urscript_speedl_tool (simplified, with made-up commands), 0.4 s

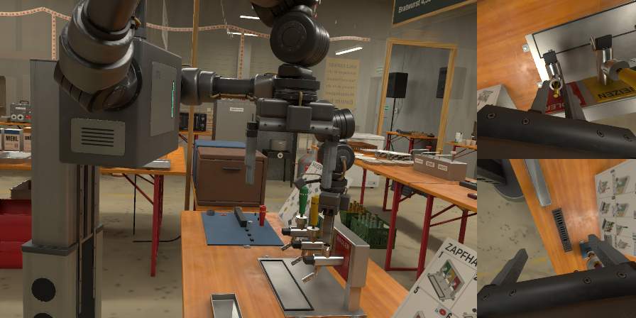R 86 118 622, 0 100 0, 100 0 8, 110. L 251 333 999, 0 100 0, 35 0 94, 26. Base. Camera 1287, 1 15 99, 100 -7 0

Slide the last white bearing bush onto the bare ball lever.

right: speedl(in_tool([0.000, 0.000, 0.000, 0.00, 0.00, 0.00]), a=5)
right: rq_move(0)
left: speedl(in_tool([0.129, 0.048, -0.103, 0.00, 0.00, 0.08]), a=5)
left: rq_move(183)
set_base([0.000, 0.000, 0.000])
